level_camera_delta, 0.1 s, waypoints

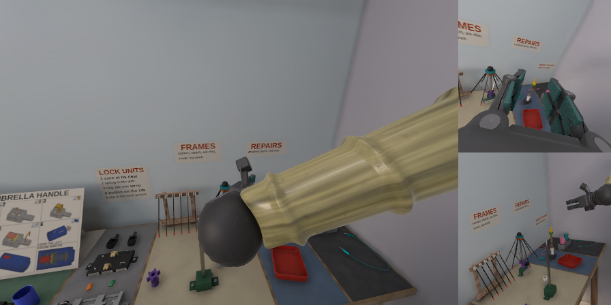R 87 224 369, 37 28 89, 92 -2 -38, 45. Base. Camera 707, 0 33 95, 100 0 0

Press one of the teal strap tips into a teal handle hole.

R525515510506502499500
